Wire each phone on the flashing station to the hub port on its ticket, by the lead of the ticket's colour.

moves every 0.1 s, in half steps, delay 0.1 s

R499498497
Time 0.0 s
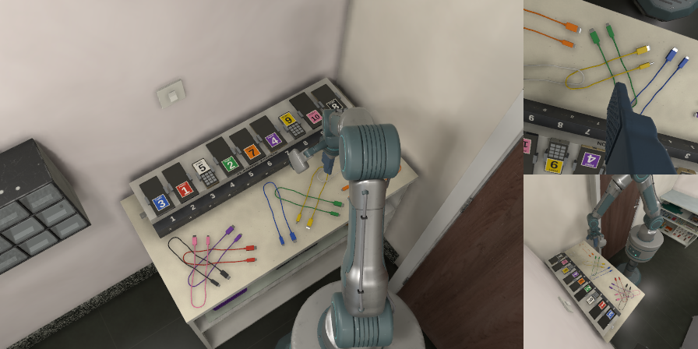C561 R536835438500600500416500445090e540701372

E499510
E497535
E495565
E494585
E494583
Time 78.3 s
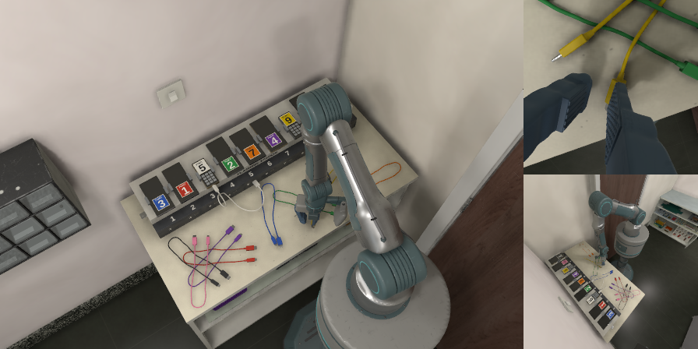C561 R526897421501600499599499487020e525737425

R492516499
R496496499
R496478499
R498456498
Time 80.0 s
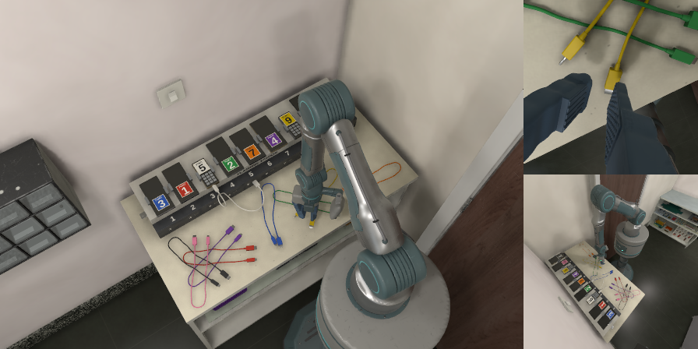C561 R526890421507599489596490475020e525730421

R504504499502498487500
R506504500506496487500
R507504502508496486500
R507508502508496488500
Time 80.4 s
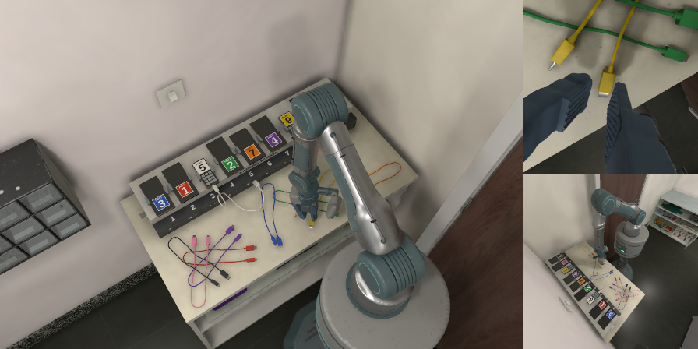C561 R527892422516598488595481474020e521733421

R507514502509496490500
R508520499508494493500
R508526499507494495500
R508528499506496498500
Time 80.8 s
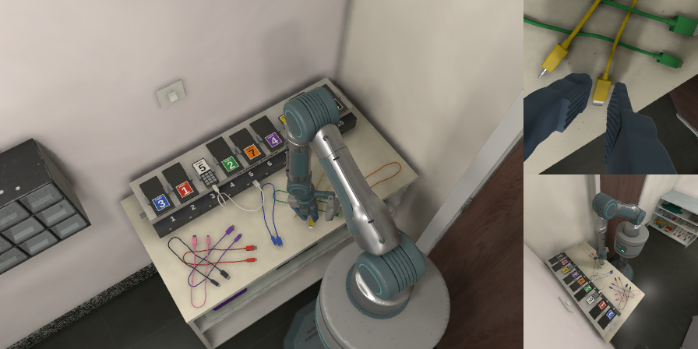C561 R528894422523597494594476476020e517736420

R506526498504498501500
R503522497504498501500
R501514497
R501508497
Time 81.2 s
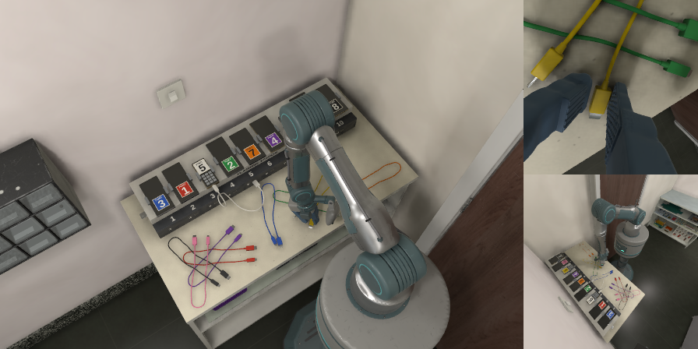C561 R529900422525597498594476477020e514742422

hold
R502502499
hold
R502502499500500500497
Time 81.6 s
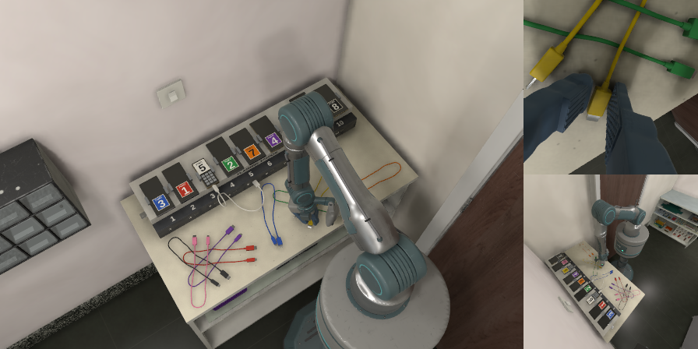C561 R529901422524597498594476478019e514743422

hold
R502502499500500500496
hold
R502502499502500499496
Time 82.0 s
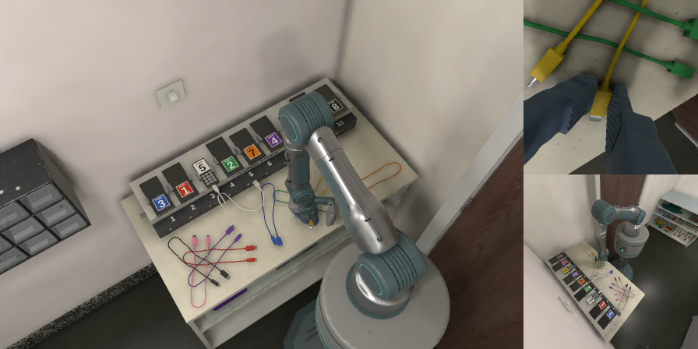C561 R529901422524597498594476478015e514743422

R502504499
hold
R502506499500500500490
hold
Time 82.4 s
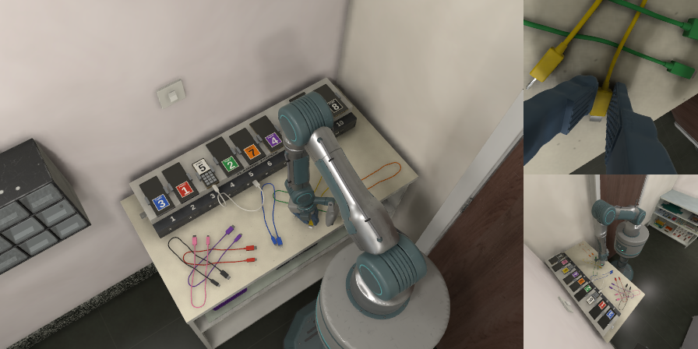C561 R529901422524597498594476478014e514743422

hold
hold
R502504499
R502500499
R502496499
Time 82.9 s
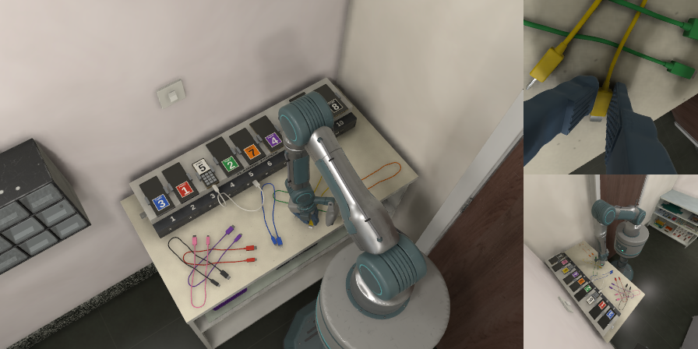C561 R529901422524597498594476478014e514743422

R502486499
R503476497
R502470495
R502472495
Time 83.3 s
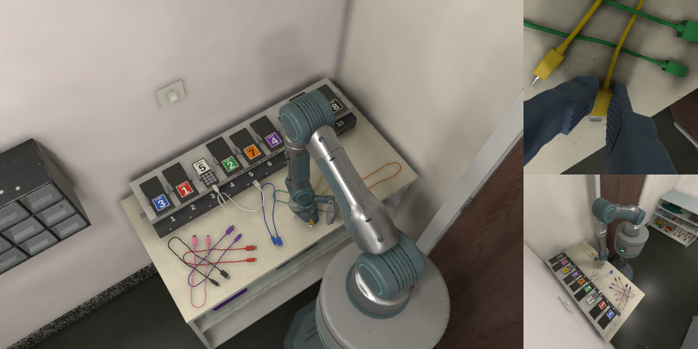C561 R529898422524597498594476478014e515740421

R501482497
hold
hold
R501498497
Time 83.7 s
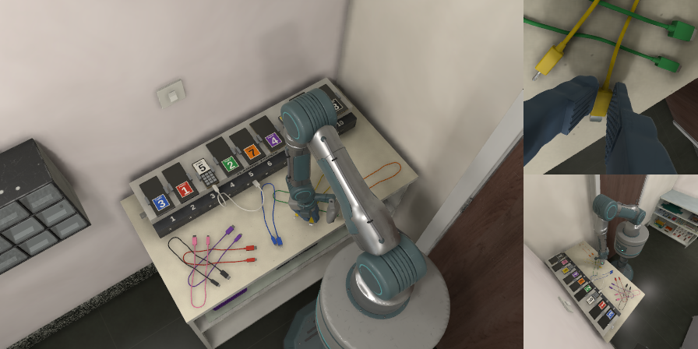C561 R529895422524597498594476478014e516737420

hold
R501496497
R501492497500502500500
R501484497500506500500
R502472499500510500500
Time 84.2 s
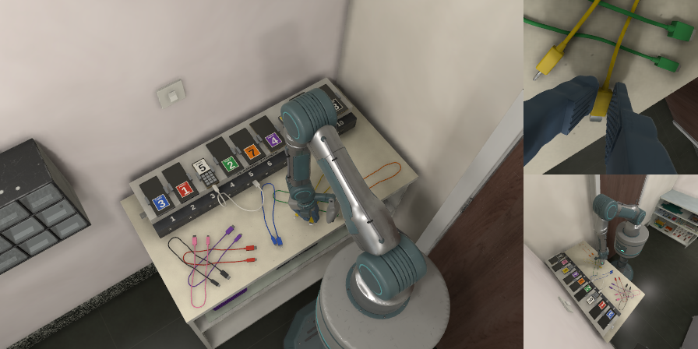C561 R529895422524597498594476477014e516736420

R502460499500514500500
R500452500500518500500
R500446500499522503500
R499438503499524503500
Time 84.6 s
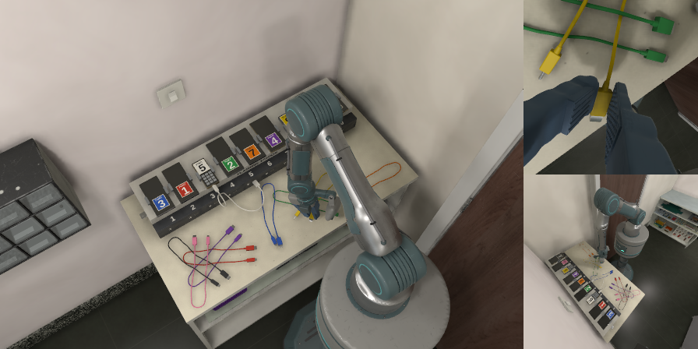C561 R529887423524597496592476468014e518729417

R499430503499528503500
R499418503498532501500
R498408504498536501500
R497398507500540503500
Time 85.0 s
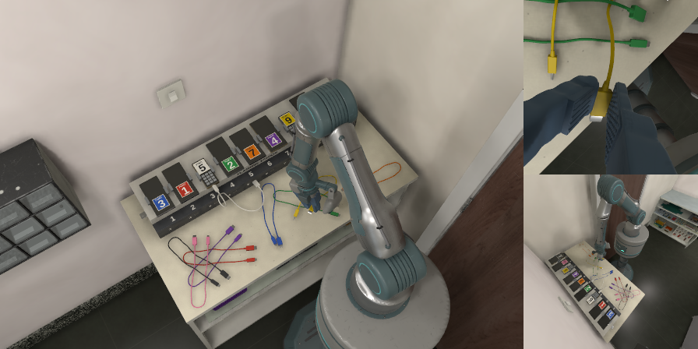C561 R529873424521597491584477451014e525717411

R496392508500544503500
R497388511499546501500
R498388511499546501500
R499390512499546502500
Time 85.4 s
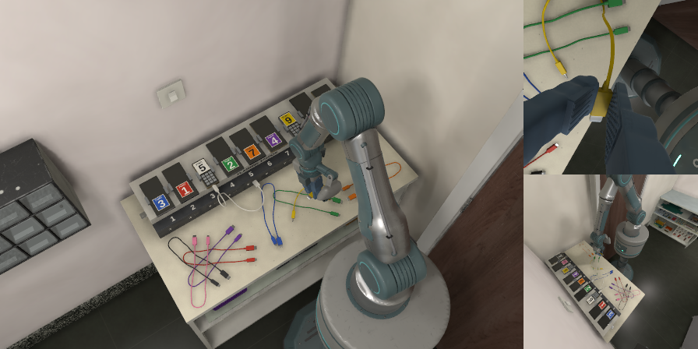C561 R528852426516598486566478428014e536702398

R499390513499544502500
R499390515500544500500
R500390515502546501500
R501390515502546501500
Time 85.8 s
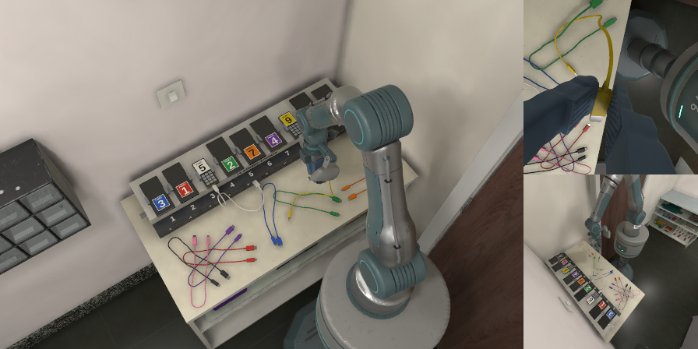C561 R527829429509598481541479411014e545692385

R500390516500546500500
R501390518500546500500
R500390520500546500500
R502390518502544500500
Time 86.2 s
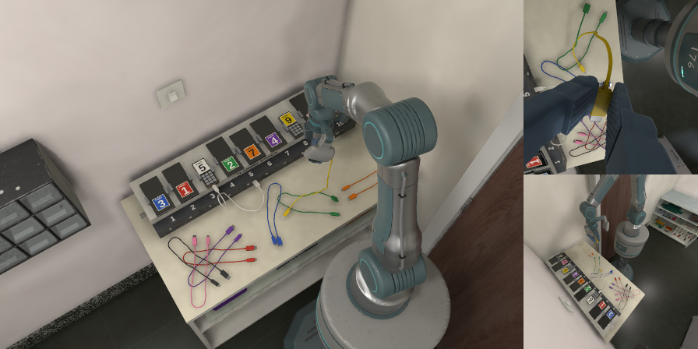C561 R527807433502598480510480403014e552686373

R501390518502544500500
R503396518502542500500
R502402518500540500500
R503416516500536500500
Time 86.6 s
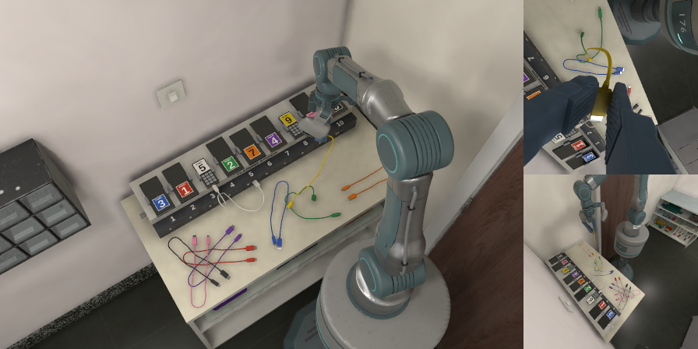C561 R526785437495598482480482404014e556683364

R500426513502532499500
R500436509502526499500
R500442509500522500500
R501450506500520500500
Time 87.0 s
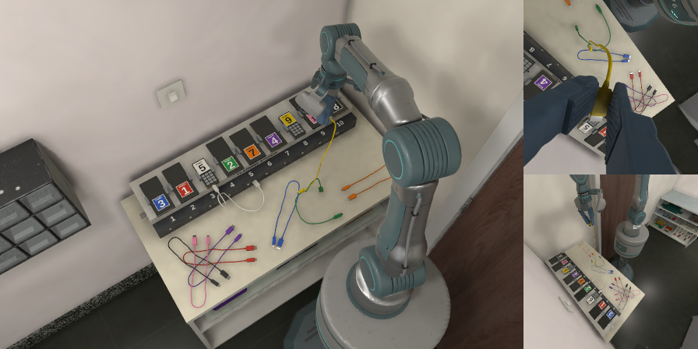C561 R526769440491598484459482411014e558682361

R501456506500518500500
R501468502502512499500
R501480502500508500500
hold
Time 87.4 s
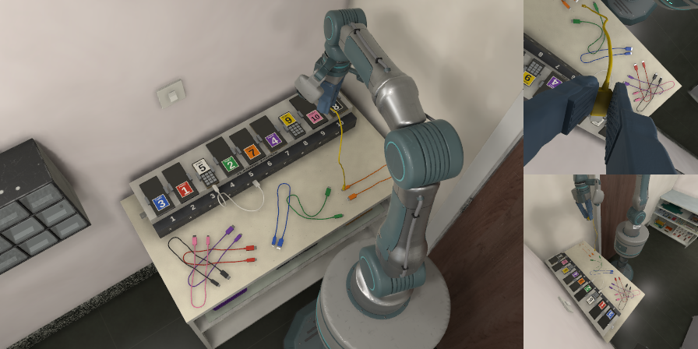C561 R527761442489598486448482416014e559682360

hold
R500498497
hold
R499496496503500500500
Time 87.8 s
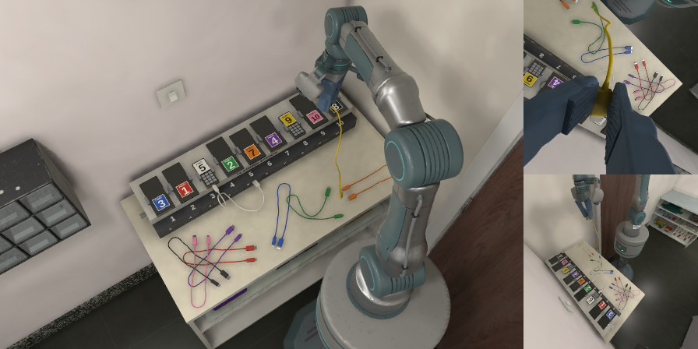C561 R527759442489598485447482417014e559682360

hold
hold
hold
hold
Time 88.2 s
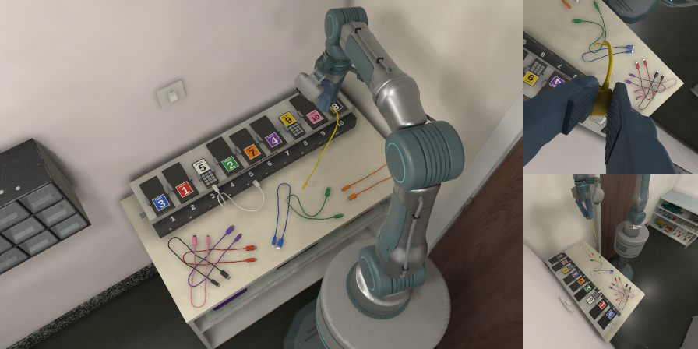C561 R526759442489598487447483417014e559682359

hold
hold
hold
hold
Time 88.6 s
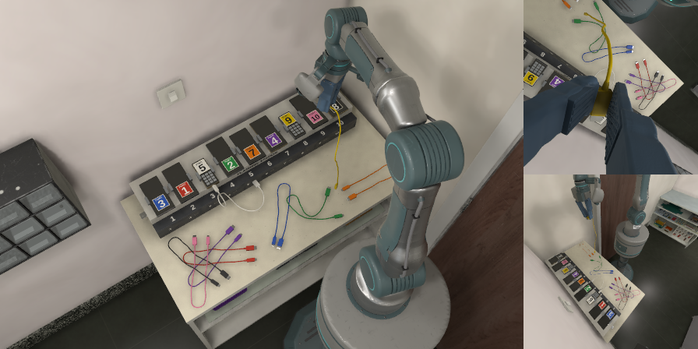C561 R526759442489598487447483417014e559682359

hold
hold
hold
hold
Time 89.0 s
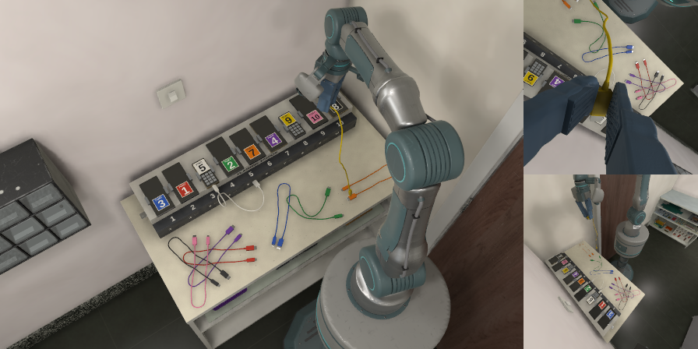C561 R526759442489598487447483417014e559682359

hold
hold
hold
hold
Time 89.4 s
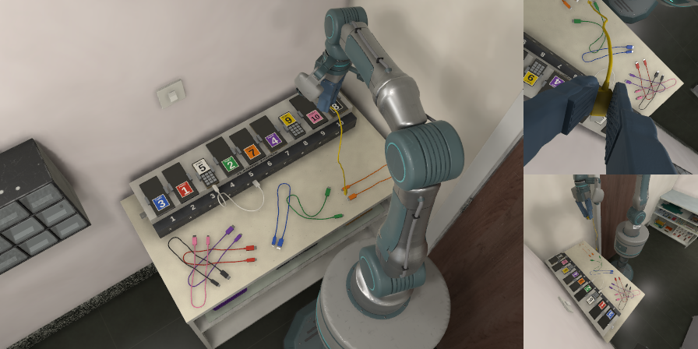C561 R526759442489598487447483417014e559682359

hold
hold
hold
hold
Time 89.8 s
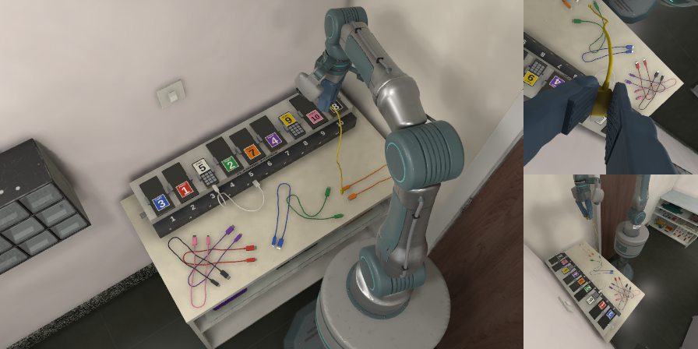C561 R526759442489598487447483417014e559682359

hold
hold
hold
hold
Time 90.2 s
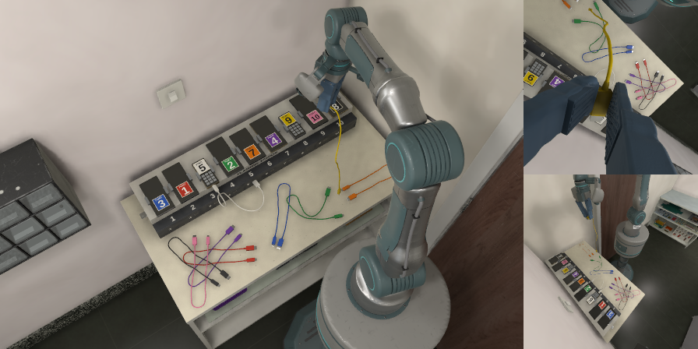C561 R526759442489598487447483417014e559682359

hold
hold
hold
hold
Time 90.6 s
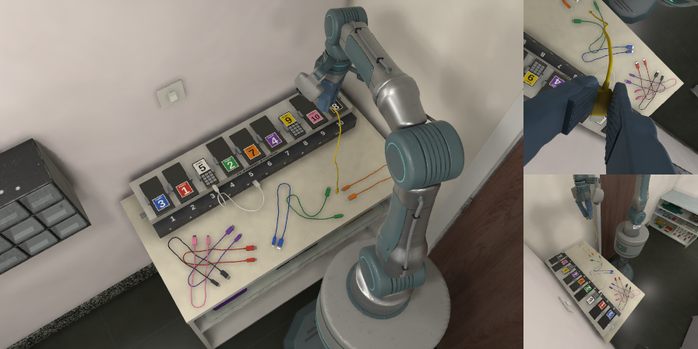C561 R526759442489598487447483417014e559682359

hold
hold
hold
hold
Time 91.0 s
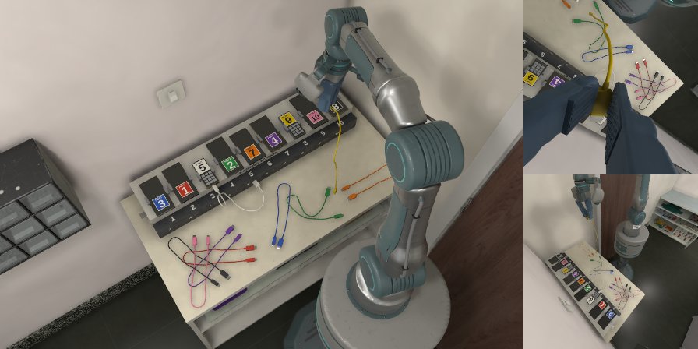C561 R526759442489598487447483417014e559682359

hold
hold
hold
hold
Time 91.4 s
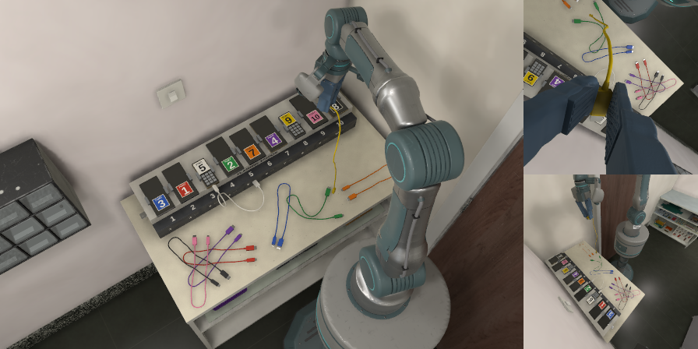C561 R526759442489598487447483417014e559682359

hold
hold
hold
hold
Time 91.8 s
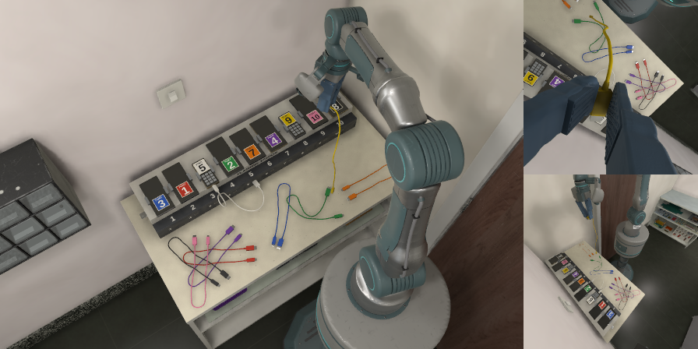C561 R526759442489598487447483417014e559682359

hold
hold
R495502496500502500500
R486508495500506500500
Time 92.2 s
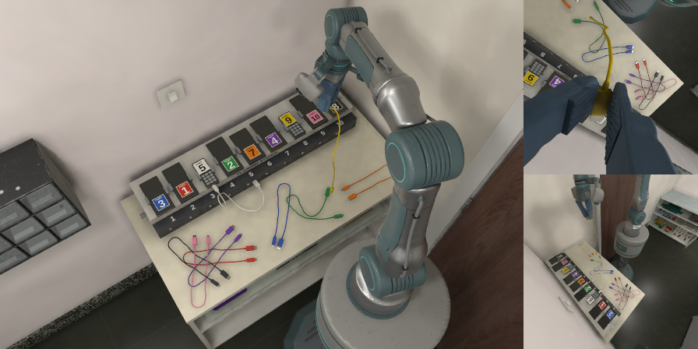C561 R526759442489598487447483417014e559682359

R475516494498510501500
R467522493498514501500
R463530497498520501500
R463536501500524503500
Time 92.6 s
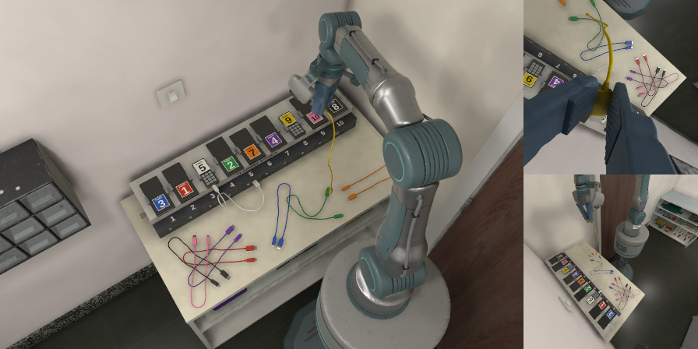C561 R522763442488598486441482421014e558682360

R477544511500528503500
R492550520500532503500
R502554525499534504500
R501556526499536504500
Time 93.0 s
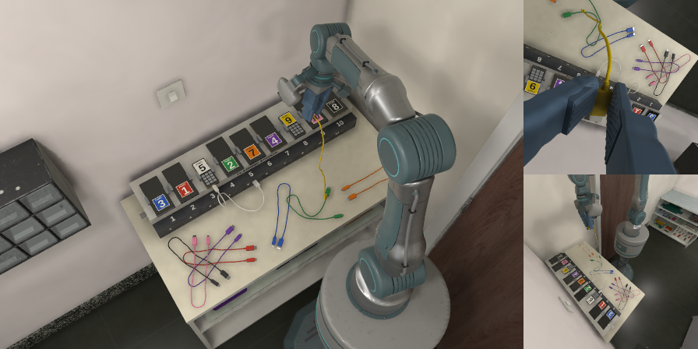C561 R517772444484598488427481434014e556683364

R500560529499540504500
R502566533499544502500
R522572543499546502500
R544572554501546504500
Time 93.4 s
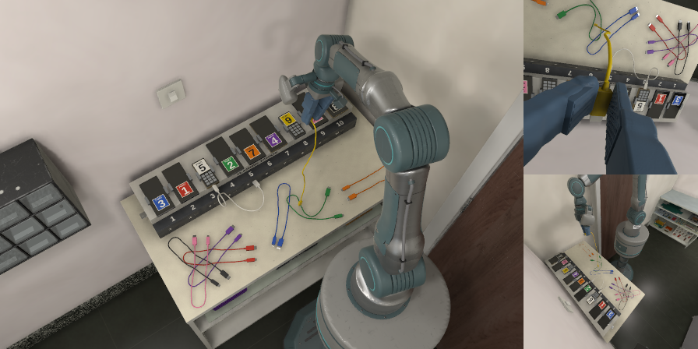C561 R517785451479597492412478458014e555685371

R563564560501542504500
R569558557502538502500
R567552555502534502500
R565550552502532502500
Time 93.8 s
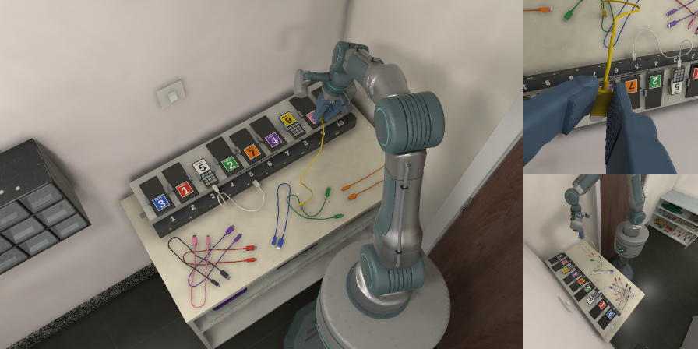C561 R528800463475597498404475486014e557689382

R564548552502532502500
R563550550502532502500
R565552551502532502500
R564558551502530502500
